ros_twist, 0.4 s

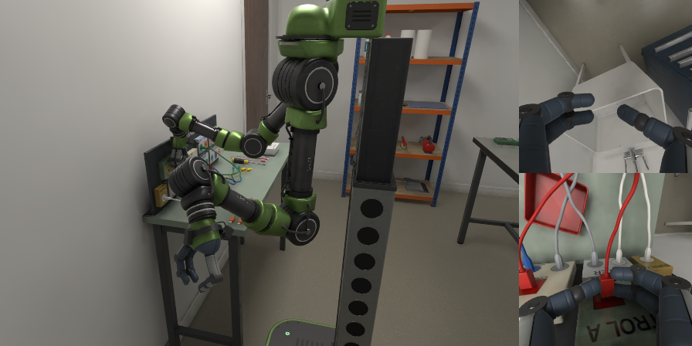R 662 -199 1018, 4 17 -98, -7 98 17, 9, tips 0 -12 127, 12 14 131, -12 15 131. L 252 521 1052, 9 28 -96, -85 52 7, 27, tips 0 22 129, 12 -21 131, -12 -21 130. Base. Camera -27 1039 1544, 24 -90 -37, -97 -26 0

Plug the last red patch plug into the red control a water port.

right_twist: {linear: {x: 0.015, y: 0.002, z: 0.002}, angular: {x: 0.00, y: 0.00, z: 0.00}}
right_gripper: {position: 0.000}
right_thumb: {thumb_x: 0.000, thumb_y: 0.002, thumb_z: -0.003}
right_index: {index_x: 0.000, index_y: -0.002, index_z: -0.001}
right_middle: {middle_x: 0.000, middle_y: -0.001, middle_z: -0.003}
left_twist: {linear: {x: -0.003, y: 0.000, z: 0.001}, angular: {x: 0.00, y: 0.00, z: 0.00}}
left_gripper: {position: 0.027}
left_thumb: {thumb_x: 0.000, thumb_y: 0.000, thumb_z: 0.000}
left_index: {index_x: 0.000, index_y: 0.000, index_z: 0.000}
left_middle: {middle_x: 0.000, middle_y: 0.000, middle_z: 0.000}
cmd_vel: {linear: {x: 0.000, y: 0.000}, angular: {z: 0.000}}
